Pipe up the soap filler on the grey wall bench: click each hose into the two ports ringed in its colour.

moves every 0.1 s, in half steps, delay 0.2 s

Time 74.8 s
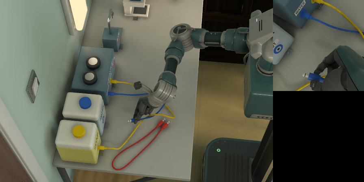C558 R476914475450569448492556582004t515532624i516558626m507545562r490543556l478542550e530881555

R434520507491528501500
R440522505496516500500
R450518506t504516495i502484494
R470512504t504518494i503481493
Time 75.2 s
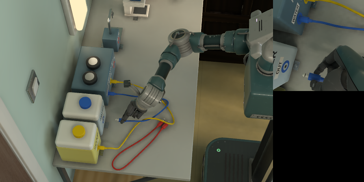C558 R463918477439565456512563576004t515532624i516558626m507545562r490543556l478542550e528882549

R487504501t504513496i502487495
Rt503513496
hold
hold
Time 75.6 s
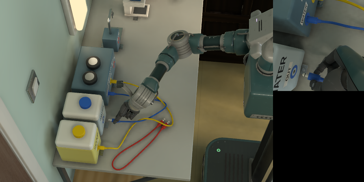C558 R457920478438565456513564576004t516532624i516558626m507545562r490543556l478542550e527882547

R487500498499502498500
R476502498500504496500
R474500499
R481498500
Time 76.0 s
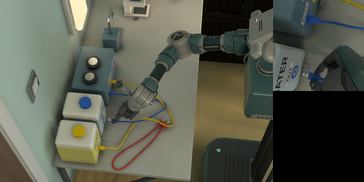C558 R456921478438565456514564576004t517532624i516558626m507545562r490543556l478542550e527882546

R485496502
R488496503
R491496501
R494496501
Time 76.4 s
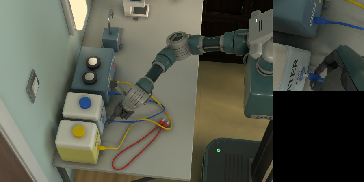C558 R451921478439566457516563576004t517532624i516558626m507545562r490543556l478542550e526881544

R496496500t502514496i502485495
R496498500t503517495i503483494
Rt504519493i504480492
Rt504521492i504477490
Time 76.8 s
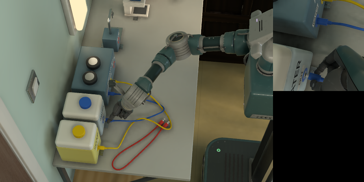C558 R450920479439566457516563576004t515533624i516558626m507545562r490543556l478542550e525880544

Rt505523491i504474488
Rt505525490i502470486
Ri503471486
hold
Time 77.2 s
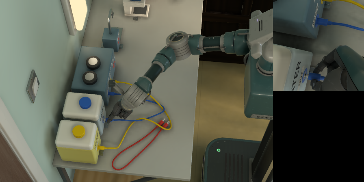C558 R450921479439567457516563576002t515534624i517558626m507545562r490543556l478542550e525880544

Ri505472487
hold
Rt507531486i507467483
R500496496t507533484i507464480
Rt508534484i508464480
R495494496
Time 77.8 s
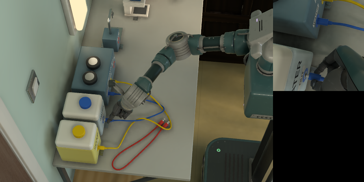C558 R450920479439566457516563576002t515534624i516558626m507545562r490543556l478542550e525880544

R492494498
R487494498
R486496499
R488496500
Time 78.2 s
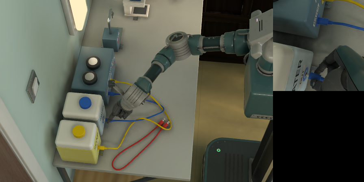C558 R450920478439567457516563576002t516534624i516558626m507545562r490543556l478542550e525880543

hold
hold
R499498498t505530486i507467483
R505500497t502514495i503484494
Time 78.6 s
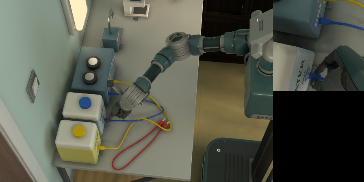C558 R449920478439567457516563576002t517535624i516558626m507545562r490543556l478542550e525879542

R511502498502506511500t500499500i500501500
R517504497502512520500e505508509
R523506496505518527500t500499500i500501500e503500510
R525504495504518530500t500499500i500501500e498492504
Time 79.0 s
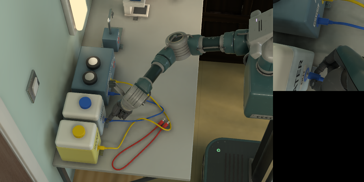C558 R450920478435564459515564576005t517533624i516560626m507545562r490543556l478542550e525880543

R522504494503518528500t500497499i500503499e496488500
R520506495503518528500t499495500i499505499m500499505r500498504l500499503e492486495
R519506496505518527500t499497500i499504499m500499504e491484489
R519508496504516526500t499499501i500501500m500499508r500498507l501498507e491486485
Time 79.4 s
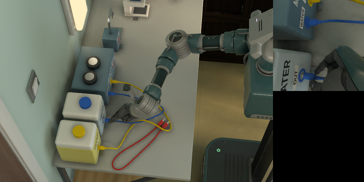C558 R453921478419551469512565575008t517531624i516562626m507545563r490543556l478542550e525879545

R511504496503510517500i500499500m500500505r500500504e495492487
Rt499501500r500500502l501498507e498498492
Rm499500502r500500502l501499506
Rm499500502r500500502l500500506
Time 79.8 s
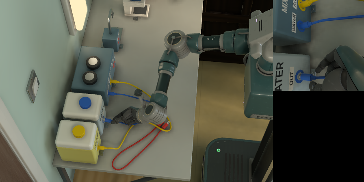C558 R455921478410538478509564576011t516529625i515565626m507544570r490541562l479539557e524876542

Rm500500502r500500502
Rm500500502r500500502l500501503
Rm500500502r500499501l500501501
Rr500499501
Rl500501500
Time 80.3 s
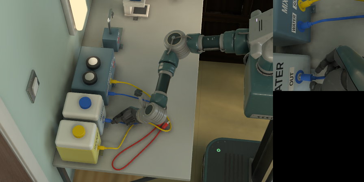C558 R455921478410539478510564576010t515529624i515565626m506544573r490541566l479539564e524876542

R503500498t500504500i500495500l500500497
R504502495499502503500e497496495
R504504495t500504500i501494500l500500497e494490494
Rt500504500i501495500
R501500497t500504500
Rt500505499i501494498e497494495
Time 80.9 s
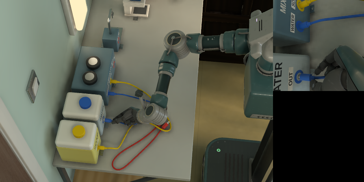C558 R456922478410538479510565576004t515533624i516560626m506544574r490540566l479539560e523876542

R495498499t499500500i500499500
R486496499t500501500
R479492501i500498499
R478488502t501508498i501492497m500500498r500500498l500500498
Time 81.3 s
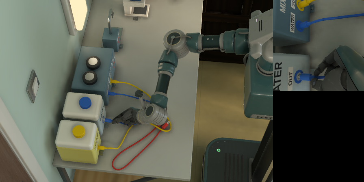C558 R455922478410538479510565576000t515536624i516556625m506544574r490540566l479539560e523874541

R480486502i501491497m500500497r500500497l501500497
R476484503m500500497
R474486504i501492498m500500497r500500497l501500497
R476488503m500500497r500500497
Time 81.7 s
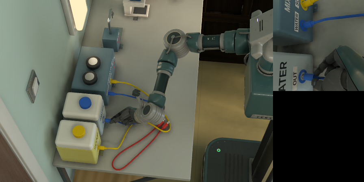C558 R453921478410539479510565576000t514537624i516557625m506544573r490540564l479539558e522873541

Rm500500497l500500498
Rt502506499i501493498m500500497r500501497l500501498
Rt502504499i501494498m500500497
Rt502503499i501495499m500500499r500501499
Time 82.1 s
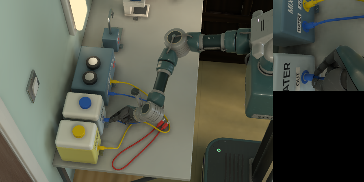C558 R452920479410539479510564576000t513537624i516557626m506544569r490540561l479539555e522872541

R487494498t502502499i501496499m500500501r500500501l500500501
R493496500m500500502r500500502
R497498499t502502500i501496499m500500503r500500502l500499502
R502500499r500500502l501499502
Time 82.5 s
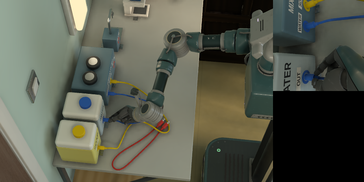C558 R452920478410539479510564576000t514537624i516557626m506544568r490541560l478540554e522872541

R506500499t502504500i501495499
R506498499501500502500t501503499i500496499
R505498497
R505498497
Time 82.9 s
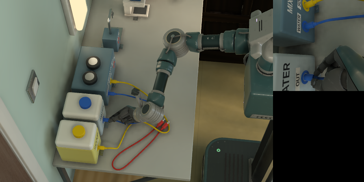C558 R452920479410538479510565576000t515536625i516556626m506544570r490541562l479539556e522873542

Rm500499501r500500501
Rt500502500l500500501
Rm500500501
Rt500501500i500498500m500500501
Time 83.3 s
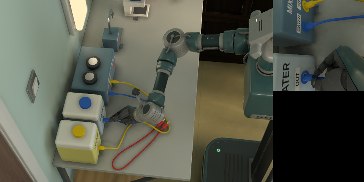C558 R453920479410538479510564576000t515537624i516556626m506543571r490541563l479539557e522873542

R503500498t500497500i500502500m500500502r500500501l500500501
R512496497t500492500i499508500m500500502r500500502l500500502
R531486500t500490500i499511499m500500502
R550476502502506499500r500500502l500500502e497478511
R570468505506518494500m500500501e488460491
R577468500509532492500e480450463
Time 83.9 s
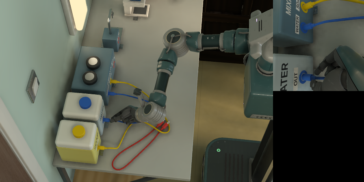C558 R455919478410538479510564576007t515530625i515562626m506543573r490541565l479539559e523873543

R574474495511542487500e478454441
R565480491511550484500e480456423
R555484490512554481500e484462419
R547484488511554479500e488462418
